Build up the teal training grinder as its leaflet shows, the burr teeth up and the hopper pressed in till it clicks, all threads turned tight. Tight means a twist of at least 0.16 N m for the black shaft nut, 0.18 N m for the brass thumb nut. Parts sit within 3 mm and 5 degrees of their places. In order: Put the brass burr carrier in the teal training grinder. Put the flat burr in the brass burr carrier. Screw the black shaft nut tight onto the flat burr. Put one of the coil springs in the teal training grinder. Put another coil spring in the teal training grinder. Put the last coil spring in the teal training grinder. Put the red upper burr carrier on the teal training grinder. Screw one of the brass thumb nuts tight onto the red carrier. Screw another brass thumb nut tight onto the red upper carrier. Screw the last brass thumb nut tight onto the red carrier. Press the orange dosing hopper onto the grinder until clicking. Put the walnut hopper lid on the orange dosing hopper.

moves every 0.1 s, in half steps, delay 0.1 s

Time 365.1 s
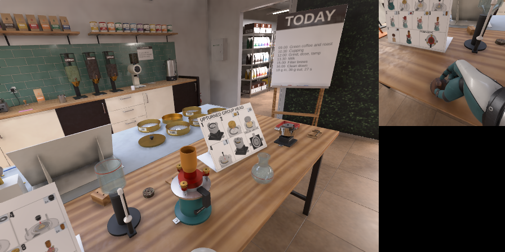C522 R456639299455579458431500572017t515524625i515569625m507543574r490540566l479539560e571590278

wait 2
Rt500506500i500496500
hold
Rt499506500i500495500
Rt499505500i500495500
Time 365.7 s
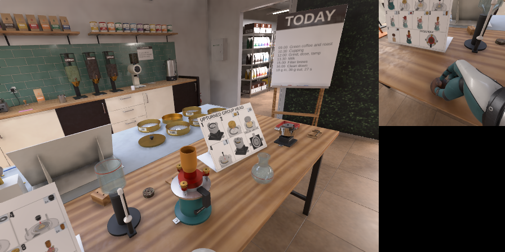C522 R456639299455579457431500572011t516529625i515566625m507543574r490540566l479539560e571590277

Rt499505500i500495500
Rt499506499i500495500
Rt499506499i501495500
Rt499503499i500497499
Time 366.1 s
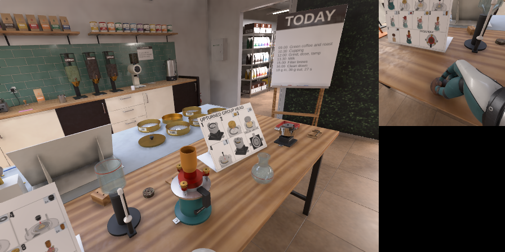C522 R456639299455579457431500572005t516532625i515562626m507543574r490540566l479539560e571590277

Rt500508498i501493498m500500499r500500499l500500499
Rt500509497i501492497m500500497r500500497l501500497
R501492498t500507498i501494498
R502472501500502500500t500507498i501493498m500500497r500500497
R505450510500504500500m500500497r500500497l500500498
R512432532500514500500m500500497l500500498
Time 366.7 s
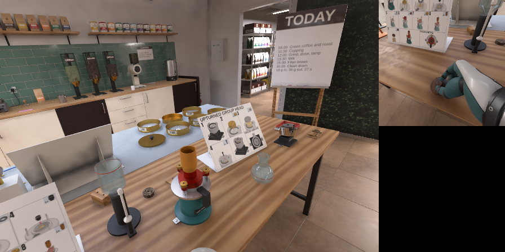C522 R456636299455579458432500573004t516533624i515561625m507544571r490540563l479539557e572591278

R521426554500522500500
R527426567500528500500t500508498i501492498m500500497r500501498l500501498
R527426572500530500500t500507498i501493498m500500497r500501498
R527426572500530500500t500509498i501492498m500500497r500501498l500501498
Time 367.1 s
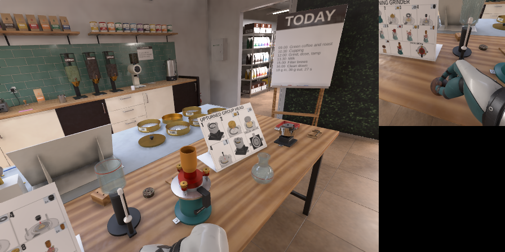C522 R460621311449579466444500583004t516533625i515561626m507544567r490541560l479540554e575592283

R526426569500530500500t501510497i502490497m500500497r499501498l500501498
R528424570502530501500t501512497i502489497m500501498r499501498
R528424570502528501500t501513496i502487496m500501498
R528424568501528498500t501514495i502486495r500501498l500501499
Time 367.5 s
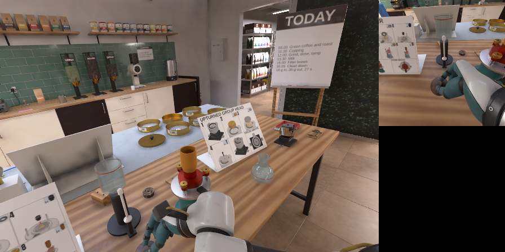C522 R464609325443578476461500592004t516534625i516561626m507544564r490542558l478541552e577591289

R529420566501528498500i502485495
R532418565500526500500t501513496i502487495
R533420561500524500500t502515495i503486495r500501499
R534418559500524500500t502512496i502488496m500500499
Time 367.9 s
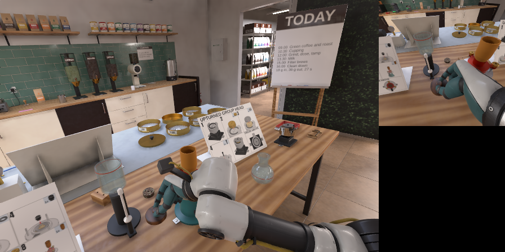C522 R470593339440579487480500598004t516534624i515560625m507545563r490543556l478542551e576587299

R534416559500524500500t501511497i501490497
R534416559500524500500t500507498i500494498
R537420561501524498500m500500501r500500501
R540426566501524498500t501507498r500499501l501500501
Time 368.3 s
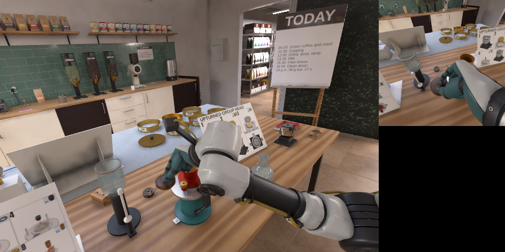C522 R478575354438578499499500600004t516534624i515561625m507545563r490543556l478542551e574579312

R540434570501524498500i501493498m499500502l501499501
R542450577500524500500
R544464584500526500500
R541484579500524500500
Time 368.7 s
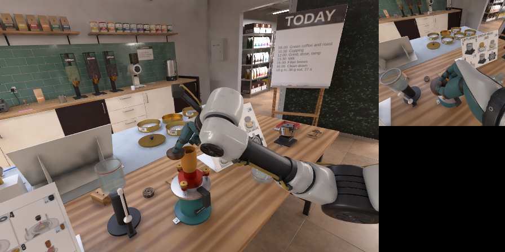C522 R485564368439579508514500599004t516534624i515561625m506545564r490542557l479541552e575572321

R535496568500520500500
R522512540503512499500
R510522514
R503520499500502500500
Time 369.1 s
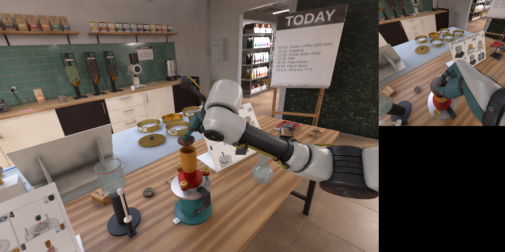C522 R492564383441579517527500596004t516534624i515561625m506545564r490542557l479541552e580567329

R501512498
hold
R501500498
hold
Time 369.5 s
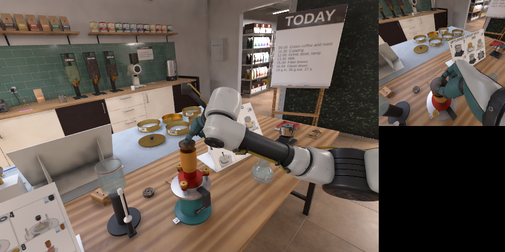C522 R492567383441579517528500596004t516534624i515561625m506545564r490542557l479541552e581569328

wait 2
R502498494
R505502493
R505506493
R503506497
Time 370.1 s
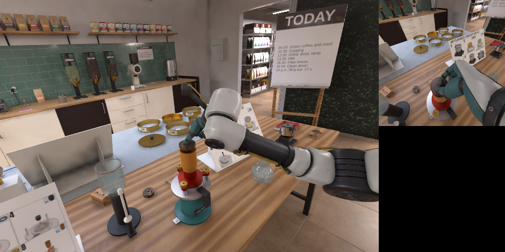C522 R492568383441579517528500596004t516534624i515561625m506545564r490542557l479541552e581569328

R501508496
R501508496
R501508498
R501506498
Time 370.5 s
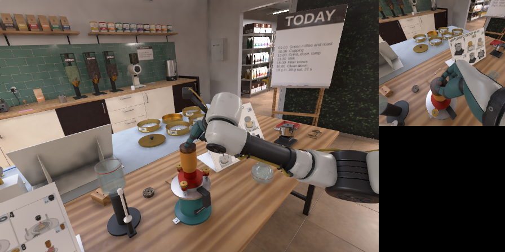C522 R492570383441579517528500596004t516534624i515561625m506545564r490542557l479541552e582570328

R501504498
R501502496
Rr500500501
R501496498t500508498i501491498
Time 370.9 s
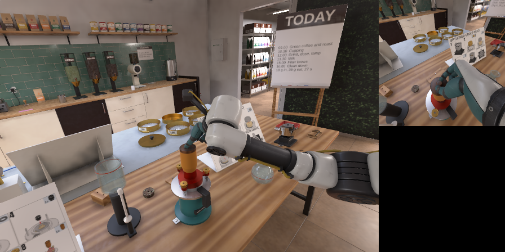C522 R492572383441579517528500596005t516534624i516561625m506545564r490542557l479541552e582570327

Rt500509498i501490497r500501500l500501500
Rm500500499r500501499l500501499
hold
Rr500500499
hold
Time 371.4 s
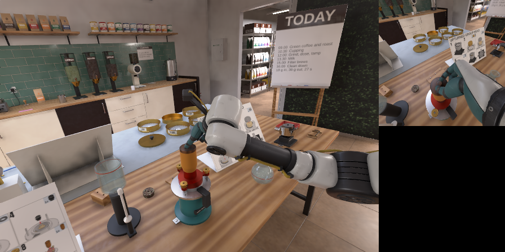C522 R492571383441579517528500596005t516533625i515561625m506545563r490543557l478542551e582570327

Rt500507498i501493498
Rt500503499i500497499
Rt500499500i500501500
Rt500497500i500503500
Rt500495500i500505500
Rt500485500i500515500m500499504r500498503l500499501
Rt499484499m500500505r500498506l501498505
Rt498485499i499512500m500497506l500499504
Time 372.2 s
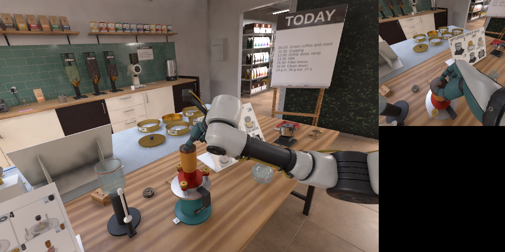C522 R492571383441579517528500596018t516524625i516570626m506544565r490542558l478541552e582570327

Rt499495499i499506499m500500506l500499503
Rt500502500i500499500m500500506r500500502l500500502
R501496496i500497500m500501504r500500502
Rl500500502
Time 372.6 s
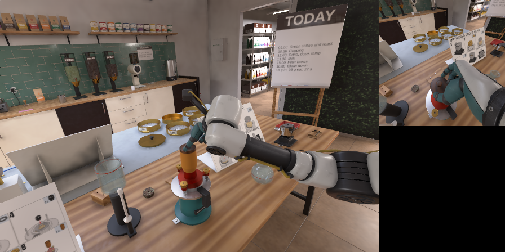C522 R492572383441579517528500596029t515517624i515577625m506544573r490541563l478540556e582570327

R503494497t500502500i500498500r500500502l500500502
R515480495
R527462491r500500502
R532454488l501500501
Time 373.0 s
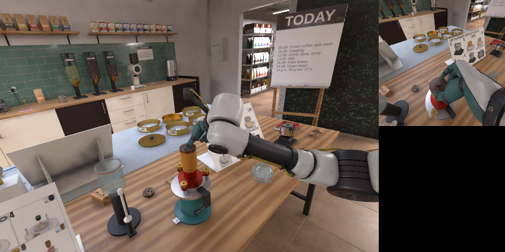C522 R494570382441579517528500596025t515519624i515575625m506543574r490541565l478540558e583570328

R530458488
R520472492l500499501
R508484495l500499501
R501494496
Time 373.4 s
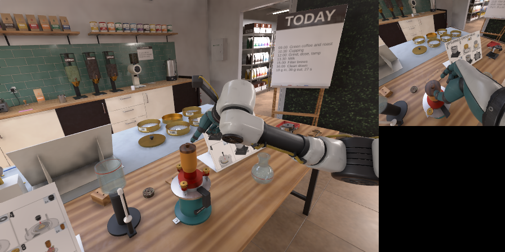C522 R499563381441579517528500596025t515519624i515575625m506543574r490541566l479539559e589565334

hold
R501496498
hold
hold
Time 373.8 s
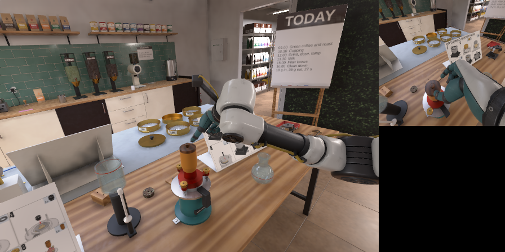C522 R499563381441579517528500596025t515519624i515575625m506543574r490541566l479539560e590564335

hold
hold
hold
hold
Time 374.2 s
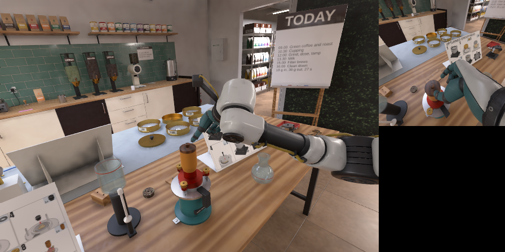C522 R499563381441579517528500596025t515519624i515575625m506543574r490541566l479539560e590564335

hold
hold
hold
hold
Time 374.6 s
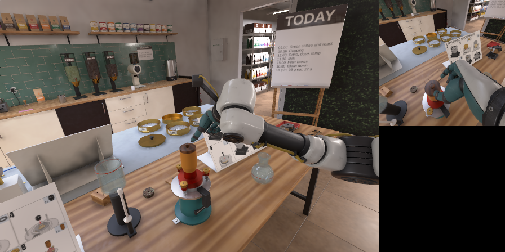C522 R499563381441579517528500596025t515519624i515575625m506543574r490541566l479539560e590564335

done
